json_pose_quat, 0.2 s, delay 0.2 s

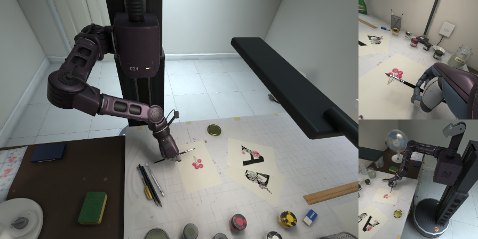R 474 115 42, -5 37 -93, 99 13 0, 0, tips 15 31 90, 16 45 92, 5 37 56, -8 34 50, -18 34 46. Camera 816 5 650, -65 18 -74, 19 98 8
{"arm": {"position": [0.474, 0.115, 0.042], "rotation": [0.142, -0.649, -0.737, -0.125], "gripper": 0.000, "thumb": [0.015, 0.031, 0.090], "index": [0.016, 0.045, 0.092], "middle": [0.005, 0.037, 0.056], "ring": [-0.008, 0.034, 0.050], "little": [-0.018, 0.034, 0.046]}}

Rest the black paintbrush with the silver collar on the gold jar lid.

{"arm": {"position": [0.428, 0.189, 0.043], "rotation": [0.156, -0.558, -0.808, -0.107], "thumb": [0.015, 0.033, 0.089], "index": [0.016, 0.043, 0.090]}}
